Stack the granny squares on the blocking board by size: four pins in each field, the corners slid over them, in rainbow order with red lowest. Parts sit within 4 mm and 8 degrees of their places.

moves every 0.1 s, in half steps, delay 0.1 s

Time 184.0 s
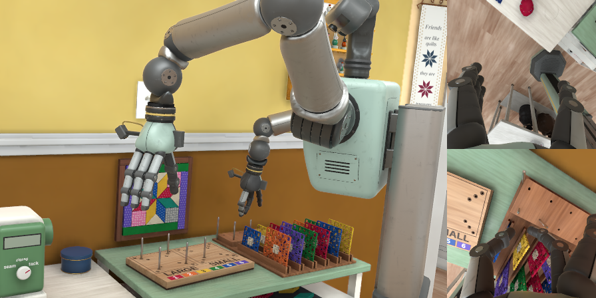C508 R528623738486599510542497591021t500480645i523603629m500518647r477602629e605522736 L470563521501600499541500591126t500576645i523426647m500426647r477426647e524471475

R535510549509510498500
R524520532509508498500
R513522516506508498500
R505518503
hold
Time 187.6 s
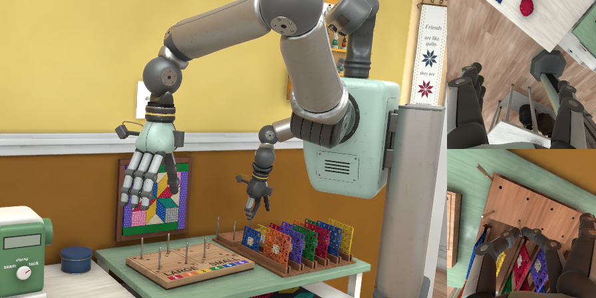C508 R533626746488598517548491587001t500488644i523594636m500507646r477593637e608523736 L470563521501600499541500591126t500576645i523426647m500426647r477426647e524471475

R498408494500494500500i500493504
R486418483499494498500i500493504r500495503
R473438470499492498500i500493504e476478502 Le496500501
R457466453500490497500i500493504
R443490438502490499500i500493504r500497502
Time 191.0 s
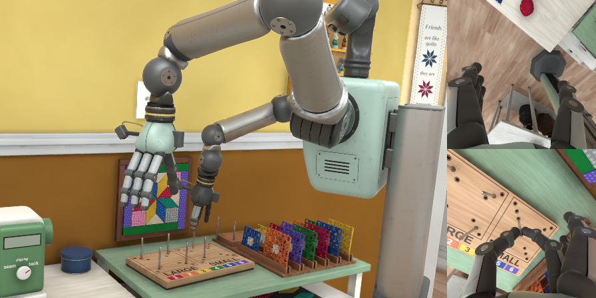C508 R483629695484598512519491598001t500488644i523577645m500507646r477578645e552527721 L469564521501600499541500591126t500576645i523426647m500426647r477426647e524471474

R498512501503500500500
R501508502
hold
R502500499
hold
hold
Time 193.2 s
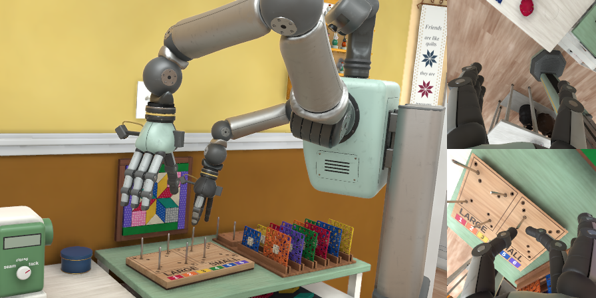C508 R484625699478596480512523597014t500483645i523597634m500515647r477598634e567528729 L470564521501600499541500591126t500576645i523426647m500426647r477426647e524471474

Rr500505496
Ri500502498r500503497
hold
Ri500501499
Ri500503497
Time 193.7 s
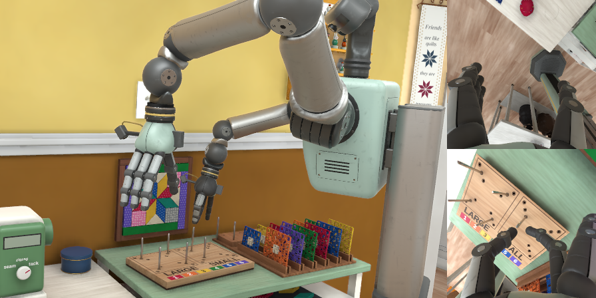C508 R484625699479595478512525596014t500483645i523600631m500515647r477602629e567528729 L469564521501600499541500591126t500576645i523426647m500426647r477426647e524471475

hold
Ri500503497
R503500500
R503506503i500503497
R501514507
R501518504
R501522502
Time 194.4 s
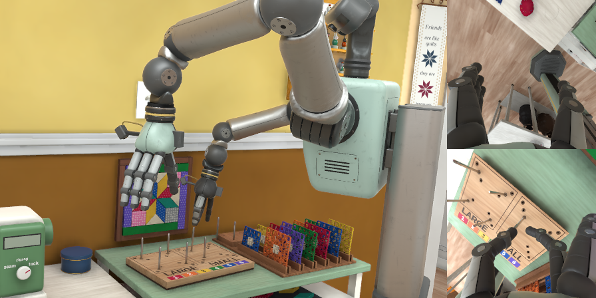C508 R484627700479595478512525596014t500483645i523600631m500515647r477602629e567529729 L469564521501600499541500591126t500576645i523426647m500426647r477426647e524471474

R501528502
R504534502
R505536503t500499501
R505532503
R505524503t500498502
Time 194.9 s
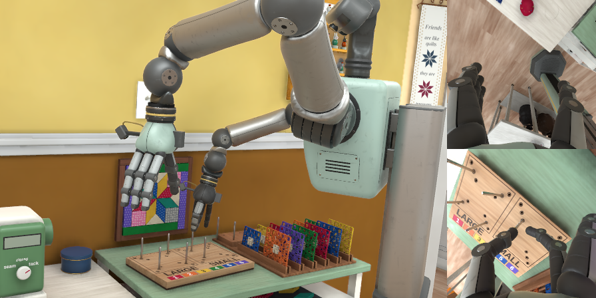C508 R483632700478595477511526596013t500485644i523600631m500515647r477602629e566532728 L470564521501600500541500591126t500576645i523426647m500426647r477426647e524471475

hold
hold
hold
R507510499t500498503
R504502499t500497503
R503498500
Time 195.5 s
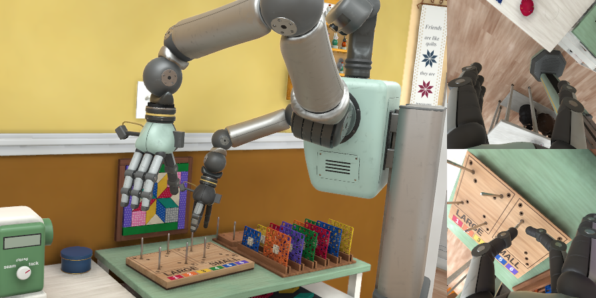C508 R483632700478595477511526596014t500484645i523600631m500515647r477602629e566531728 L470564521501600500541500591126t500576645i523426647m500426647r477426647e524471475

R502494499t500497502m500501500
R504486499t500495501m500503500
R506476501504502499500t500495500
R513466510507506499500t500498499
R525462521509508498500t500501498
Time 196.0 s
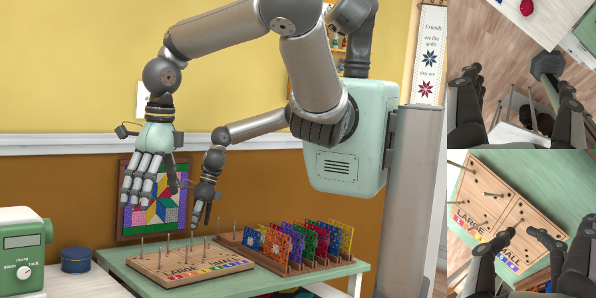C508 R483628700479596480513524596021t500479647i523600631m500517647r477602629e567529729 L469564521501600499541500591126t500576645i523426647m500426647r477426647e524471475

R544472539512510496500
R558486556515514496500
R570496567516516495500
R574498569516516495500
R576498572518516493500e551488513
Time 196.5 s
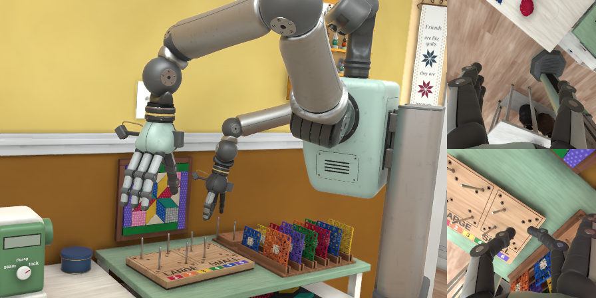C508 R497623714481598495525510596020t500480645i523600631m500518647r477602629e581525734 L470564521501600499541500591126t500576645i523426647m500426647r477426647e524471475

R574498569518516493500e550486511
R568498566519514495500e545492508
R561502556516512495500e538496505
R545510543512510496500
R534520532509508498500
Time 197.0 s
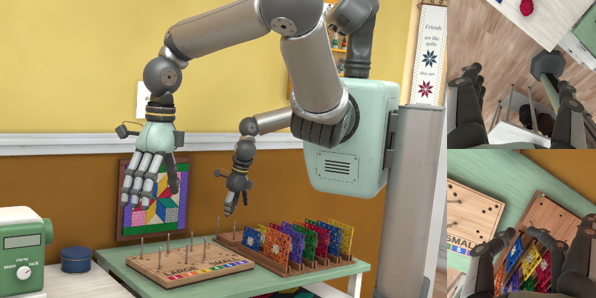C508 R516624733486598513539493592020t500480645i523600631m500518647r477603629e592523736 L470563521501600499541500591126t500576645i523426647m500426647r477426647e524471475

R517520515504504499500
R507518505502502499500
R502510499
hold
hold
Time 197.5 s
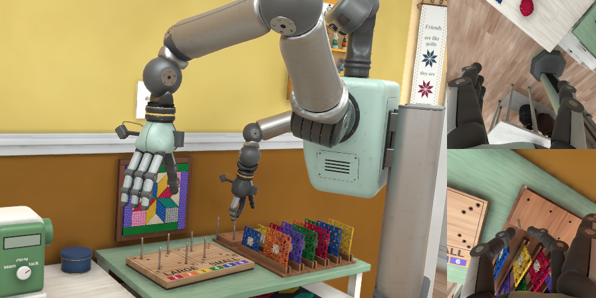C508 R518628736487598515541491591020t500480645i523600631m500518647r477603629e593524736 L469564521501600499541500591126t500576645i523426647m500426647r477426647e524471475

hold
hold
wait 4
R500500497
hold
hold
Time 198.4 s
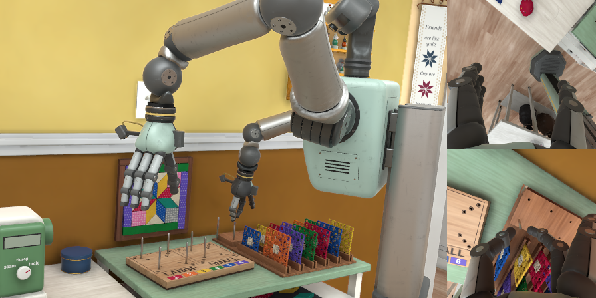C508 R518628735487598516541491591020t500480645i523600631m500518647r477603629e593524736 L470564521501600499541500591126t500576645i523426647m500426647r477426647e524471475

hold
R503504500t500501500i500502498m500499500
R502512499t500504499i500501499m500494498r500499501
R500522500t500501500i500502498m500498500r500501500
R500528500t500501499m500497499r500500501
R502524499t500504499i500501499m500494498r500497503
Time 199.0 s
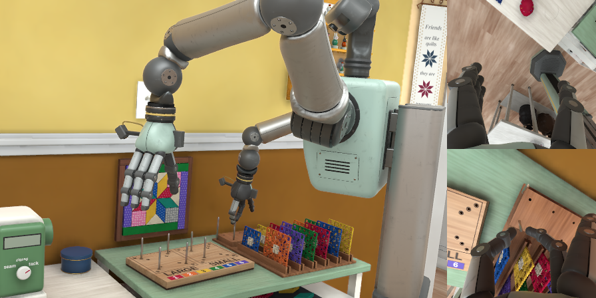C508 R518633736487598515541491591015t500482645i523600632m500515646r477603629e591526735 L470564521501600499541500591126t500576645i523426647m500426647r477426647e524471475

R502516499t500502500i500503497m500498500r500499500
Rt500503501m500497501
Rt500503501m500498502r500501499
Rt500504501m500497501
Rt500505500m500495500
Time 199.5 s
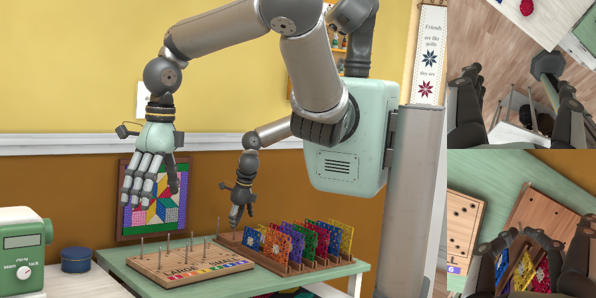C508 R518635735487598515541491591007t500486645i523599632m500510647r477600632e591527735 L470564521501600499541500591126t500576645i523426647m500426647r477426647e524471475

Rt500505500m500494500
Rt500503500m500497500
Rt500503498i500503497m500494497r500501499
R502488499t500506497i500500499m500490494r500499501
R502474499t500508496i500497503m500487493r500495504
R502454499i500495504m500488494r500493506
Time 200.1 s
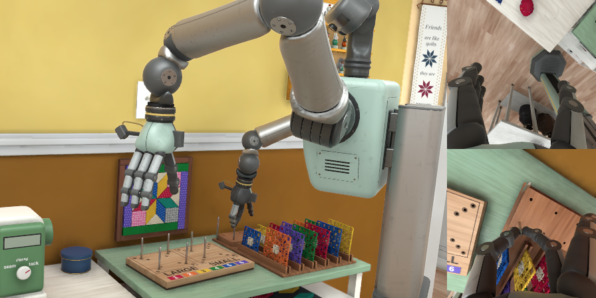C508 R518634735487598515541491591002t500488645i523597634m500508646r477600632e592526735 L469564521501600499541500591126t500576645i523426647m500426647r477426647e524471475

R502438493500498500500t500508497i500495504r500492506
R498442478500494500500t500506498i500495503m500492497r500494505
R493456457500492500500t500504499i500498501m500495498
R486478429502490499500r500499500
R480492408502486499500i500499501r500502498
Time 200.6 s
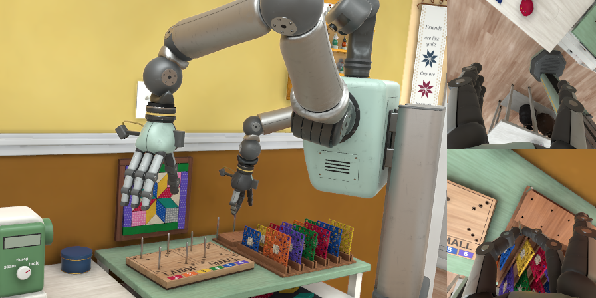C508 R517621729486598515537491593002t500489645i523591638m500508647r477591639e591522735 L470563521501600499541500591126t500576645i523426647m500426647r477426647e524471475

R478500400499484498500i500498501e444496494
R477500395499484498500i500498501r500506496
R480500398500486500500i500501499
R483506406500488500500i500499500
R489520432498490501500
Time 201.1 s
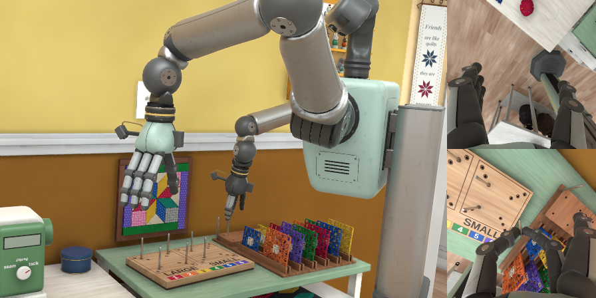C508 R510621701485598514523490597002t500489645i523590639m500508647r477593638e574523732 L469564521501600499541500591126t500576645i523426647m500426647r477426647e524471475

R493532459498492501500
R498534481
R501524494500498500500
R502512499
R502502499
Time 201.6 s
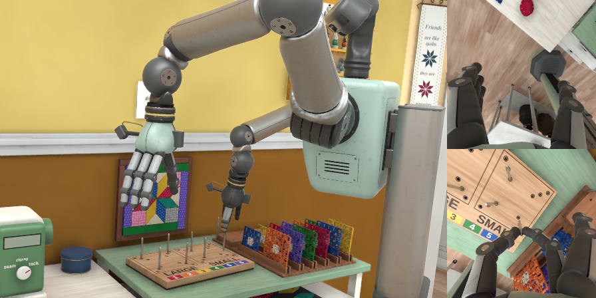C508 R509628693484598512518491598002t500489645i523588640m500508647r477594636e569527730 L469564521501600499541500591126t500576645i523426647m500426647r477426647e524471475

hold
hold
hold
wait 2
R497504500
R493508501
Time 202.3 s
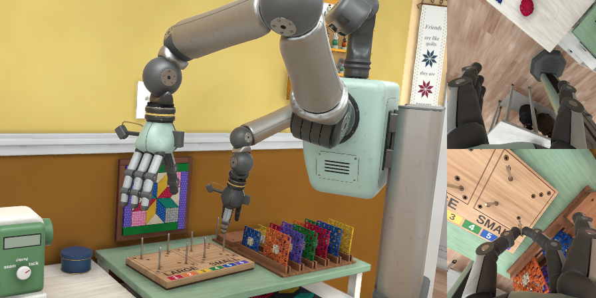C508 R508629693484598512518491598002t500489645i523588640m500508647r477594636e569527730 L469564521501600499541500591126t500576645i523426647m500426647r477426647e524471475

R496512501
R500514500
R502510499
hold
Rt500504498m500493497
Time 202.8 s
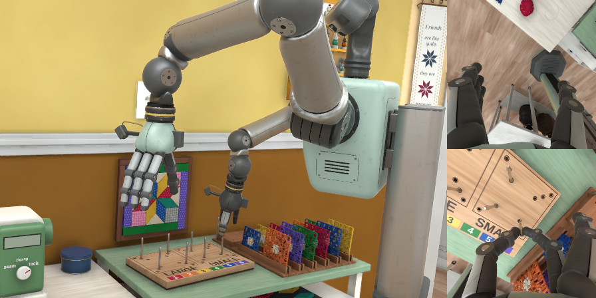C508 R507631693484598512518491598002t500489645i523588640m500508646r477594636e568529729 L470564521501600499541500591126t500576645i523426647m500426647r477426647e524471475

Rt500505498i500498501m500491497r500499500
Rt500506497i500496502m500490496r500498501
Rt500507497i500495503m500489496r500497502
Ri500495503m500488495r500493504
Rt500507497i500495503m500487495r500493504
Ri500495503r500493504
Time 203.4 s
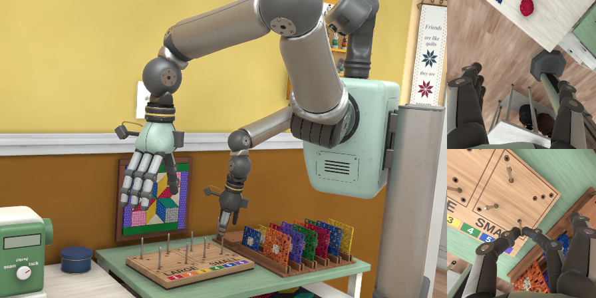C508 R507631693484598512518491598001t500489644i523583642m500508646r477589639e568529729 L469564521501600499541500591126t500576645i523426647m500426647r477426647e524471475

R501496502i500496502r500493504
R500492500m500488495r500493504
R498498501498500501500t500506497i500498501m500489495
R498504501t500504499i500501500m500493497r500498501
R501504502t500503499i500505498m500494498r500503498
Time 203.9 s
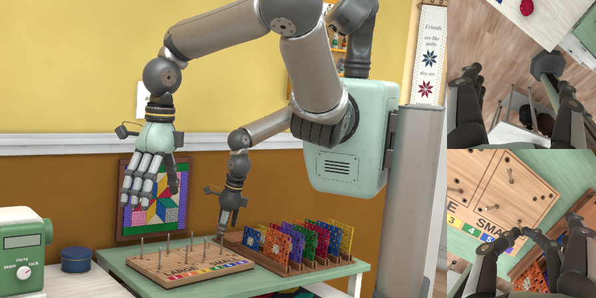C508 R507631693484598512518491598001t500489644i523578645m500508647r477580644e568529730 L469564521501600499541500591126t500576645i523426647m500426647r477426647e524471475

R502502499i500507496r500506497
R503504500t500504498i500506496m500493497r500506497
Rt500505498i500503498m500491496r500503498
R503502500t500506498i500499500m500490496r500499500
Rt500506498i500496502m500489495r500498501
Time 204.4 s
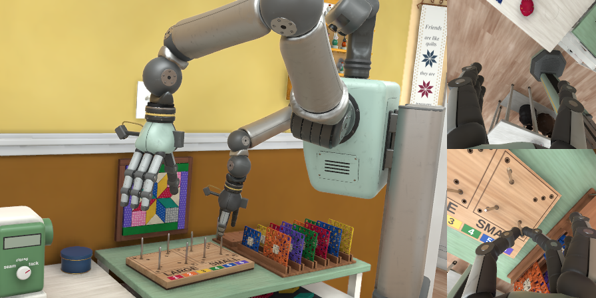C508 R506631693484598512518491598001t500489644i523584642m500508647r477584642e568529729 L469564521501600499541500591126t500576645i523426647m500426647r477426647e524471475

Rt500507498i500495503m500488495r500495502
Rt500507497i500495503m500487494r500495503
Rr500495502
R504496502i500497501
R505492503
R503496503t500506498m500489495r500499501
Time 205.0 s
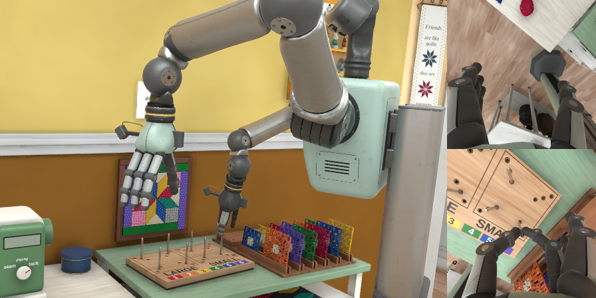C508 R507631693484598512518491598000t500490644i523578645m500508647r477578645e569529730 L469564521501600499541500591126t500576645i523426647m500426647r477426647e524471475

R503504503t500503499i500502499m500493497r500501500
R503506503t500502499i500506498m500494498r500505498
Rt500503499i500508496r500507496
R503500500i500507496r500508496
Ri500505497r500506497
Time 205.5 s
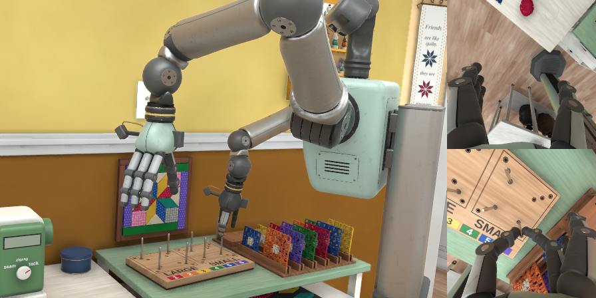C508 R507631694484598512518491598002t500489645i523584642m500508647r477583643e569529730 L469564521501600499541500591126t500576645i523426647m500426647r477426647e524471475

hold
hold
R503502500i500502499r500501499
R501506502t500503499m500495498
R503506500501500502500t500501500i500499500m500498500
R503504500501500504500t500499500m500501500r500500501
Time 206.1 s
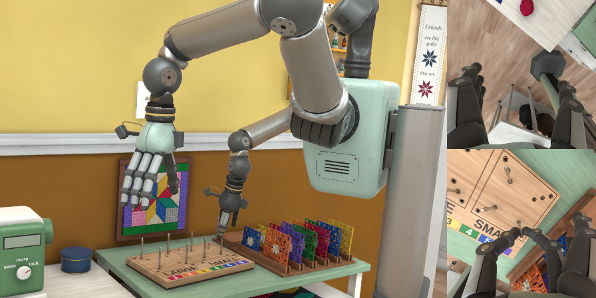C508 R506632694483598512518491598002t500489645i523589639m500508647r477588640e569529730 L470564521501600499541500591126t500576645i523426647m500426647r477426647e524471475

R503502500501500502500
R503500500499500498500t500498500m500501500r500499501
R502494499493500498500t500498500i500501500m500501500r500499500
R501488502490498500500t500496500m500503500r500499500
R504480505481496502500t500495500i500505497m500506500r500501499
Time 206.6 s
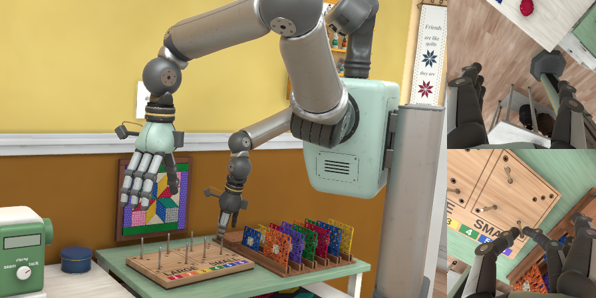C508 R506632694483598509518494598006t500487645i523588640m500510647r477586642e571529731 L469564521501600499541500591126t500576645i523426647m500426647r477426647e524471475

R506472508473494504500t500497500i500509494r500511493
R509472514467494506500i500511492r500513491
R510476515467494506500i500509493r500519486
R509484514474496506500i500507495m500500499r500513490
R504488512481496505500
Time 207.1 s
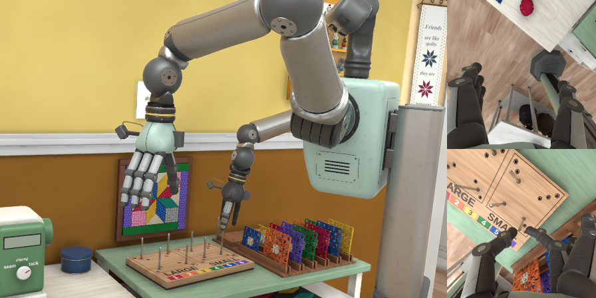C508 R508625696479596483513520597014t500484645i523599632m500515647r477596635e588527735 L470563521501600499541500591126t500576645i523426647m500426647r477426647e524471475

R505494506490498503500i500503498
R504496502496500501500r500502498
hold
hold
hold
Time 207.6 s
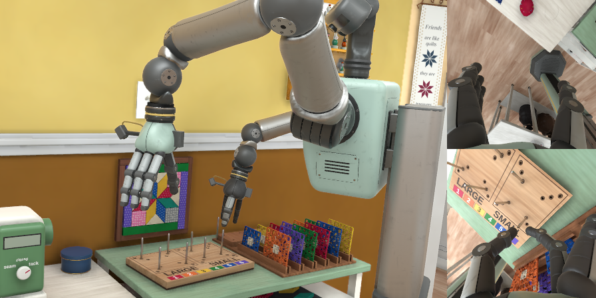C508 R508624697478595476511527596014t500484645i523603629m500515646r477602629e590527735 L469564521501600499541500591126t500576645i523426647m500426647r477426647e524471475

R501506504e492496499
R501514507
R501518504
R503522503
R503526500
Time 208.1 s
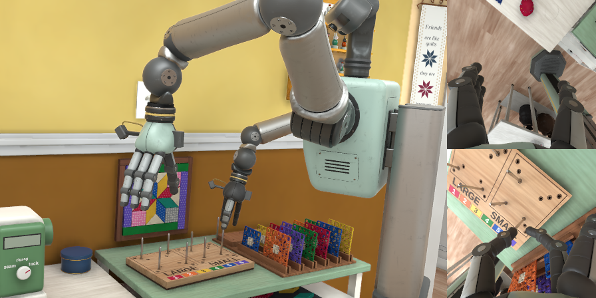C508 R508628698478595476511527596014t500484645i523603629m500515646r477602629e589528735 L469564521501600499541500591126t500576645i523426647m500426647r477426647e524471475

R505532496
R507536497
R506532498
R506522501t500498501
Rt500498502
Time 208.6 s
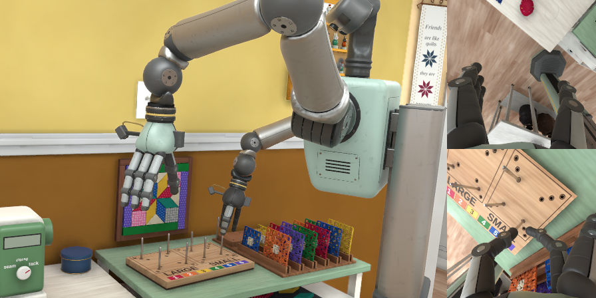C508 R508632698477594475511528595013t500484644i523603629m500515646r477602629e588530735 L470564521501600500541500591126t500576645i523426647m500426647r477426647e523471475

hold
hold
R506510501t500498503
R504502499
R502496499
R502492499t500496501m500502500
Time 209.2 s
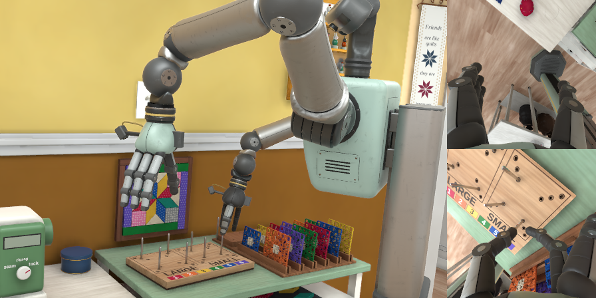C508 R508632698478594475512528595015t500483646i523603629m500515646r477602629e588529735 L469564521501600499541500591126t500576645i523426647m500426647r477426647e524471475

R502484499503502500500t500495501m500503501
R501476502504504499500t500495500m500503500
R500466510507510497500t500499499
R499462524511516494500m500501500
R495472551513520494500t500502499
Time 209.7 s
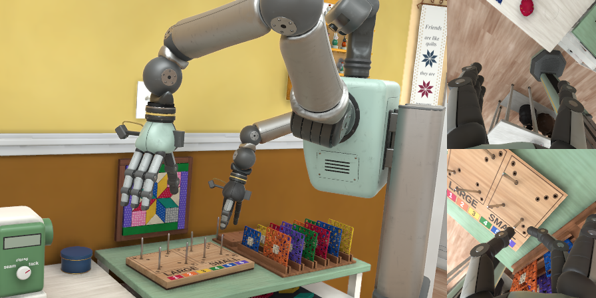C508 R507624702479596484521520596021t500479646i523603629m500518646r477602629e589526735 L470563521501600499541500591126t500576645i523426647m500426647r477426647e524471475

R492488573513522494500
R492496592515526493500
R492498602518526493500
R491496603518526493500e472488497
R491496600518526493500
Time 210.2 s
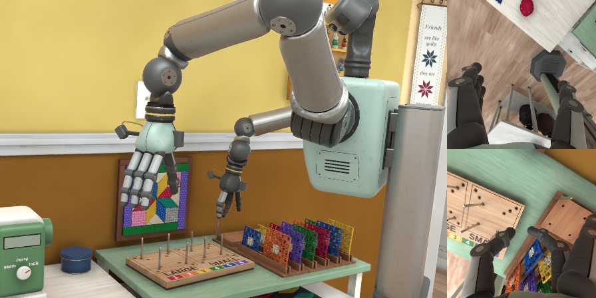C508 R505624726483599501542506590021t500480645i523603629m500518647r477602629e585524735 L470564521501600499541500591126t500576645i523426647m500426647r477426647e524471475

R491496594517526492500
R493500577513522494500
R495510558512518496500
R497520538512516496500
R499522518509512498500
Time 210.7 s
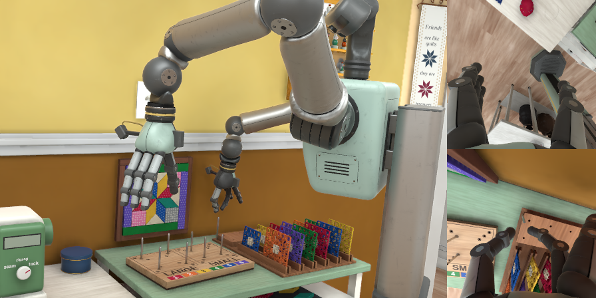C508 R502626746490598516559493580021t500480645i523603629m500518647r477602629e577524733 L470563521501600499541500591126t500576645i523426647m500426647r477426647e524472475

R501518504504506499500
hold
R502500499
hold
hold
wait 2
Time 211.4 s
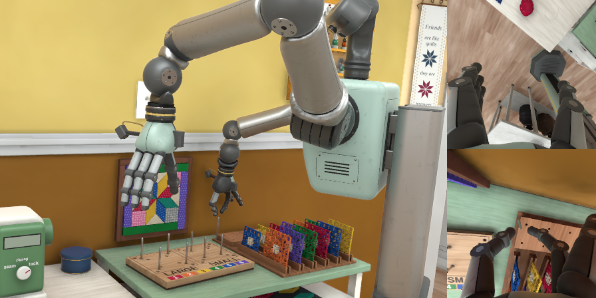C508 R502628747491598518562491578021t500480645i523603629m500518647r477602629e576526732 L469564521501600499541500591126t500576645i523426647m500426647r477426647e524472475

hold
R502506499t500501500m500499500
R503514500t500505498i500499501m500494498r500499501
R503522500t500502500i500500499m500499500r500501500
R502526499t500502499m500498499
R502522499t500504499i500499501m500495499r500498502
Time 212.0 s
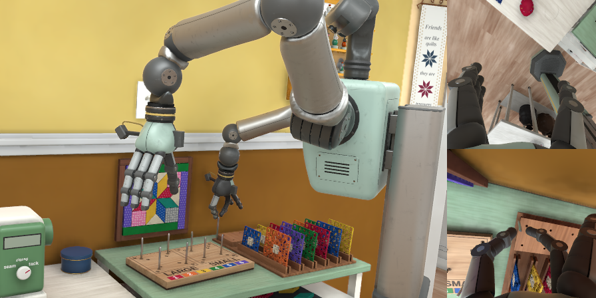C508 R502633747491598518561491578015t500483645i523600631m500515646r477603629e575528732 L470564521501600499541500591126t500576645i523426647m500426647r477426647e524472475

R503514500t500502500i500502498m500498500r500499500
R503508500t500504501m500497501
Rt500503501m500498501
Rt500504501m500497501
Rt500505500m500495500
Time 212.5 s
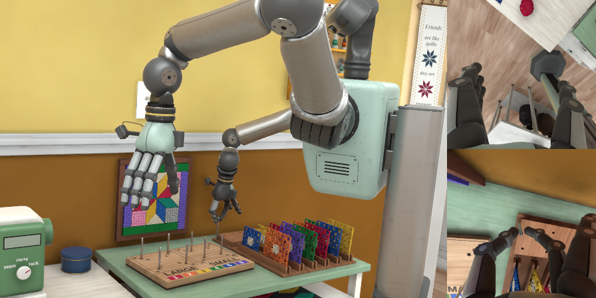C508 R502635747491598518562491578007t500487645i523599632m500511647r477598633e574529732 L470564521501600499541500591126t500576645i523426647m500426647r477426647e524472475

Rt500506500m500495500
Rt500506500m500495500
R502496499t500503499m500495498
R502486499t500505497i500500499m500490495r500501499
R502474499t500506496i500496503m500487493r500497502
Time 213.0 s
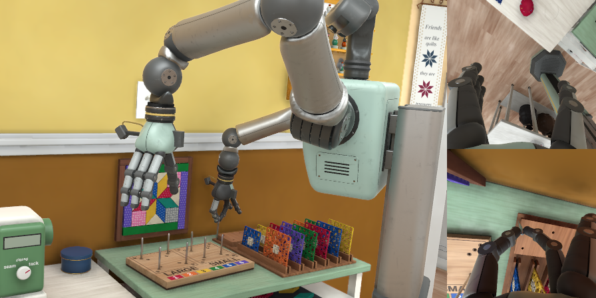C508 R502634747491598518561491578002t500490646i523599633m500509647r477598633e575528732 L469564521501600499541500591126t500576645i523426647m500426647r477426647e524472475

R502454499500498500500t500509496i500494505m500486494r500495504
R503440495502496499500i500495504m500487495r500495504
R499440480500492500500i500497502r500497502
R497456461500486500500i500497502
R493476434500480500500
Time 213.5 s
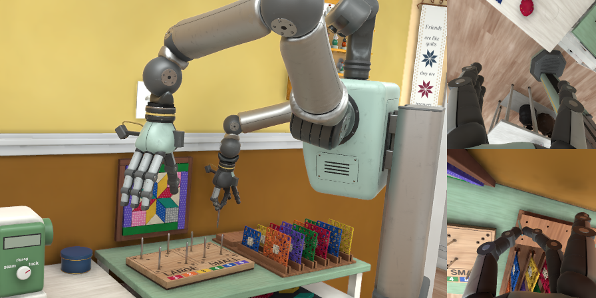C508 R502621743490598518556491582001t500490645i523590639m500508647r477590639e578523733 L470564521501600499541500591126t500576645i523426647m500426647r477426647e524472475

R490492411500476500500i500497502m500487494r500497502
R487500398499474498500e474494493
R487500395499472498500
R488502402500474500500
R492508414500476500500
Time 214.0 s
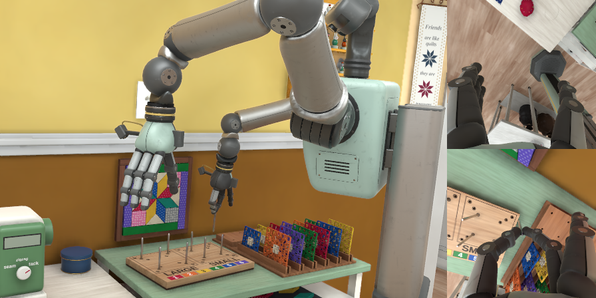C508 R498621716486598515535490593001t500490645i523587641m500508647r477587641e572522731 L469564521501600499541500591126t500576645i523426647m500426647r477426647e524471475

R494520438500482500500
R496532460500488500500
R499532480497492500500
R501524494
R501510502
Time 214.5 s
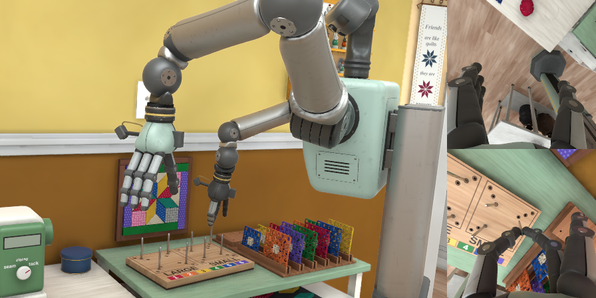C508 R497628706485598513524491597001t500490645i523587641m500508647r477587641e567526729 L469564521501600499541500591126t500576645i523426647m500426647r477426647e524471475

R503502500501500502500
hold
hold
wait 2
R504500502
hold
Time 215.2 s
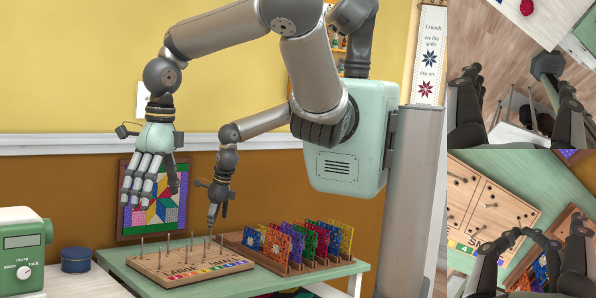C508 R497628706485598513524491597001t500490645i523587641m500508647r477587641e567526729 L469564521501600499541500591126t500576645i523426647m500426647r477426647e524471475

hold
hold
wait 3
R496502501
R491508502
R493512501
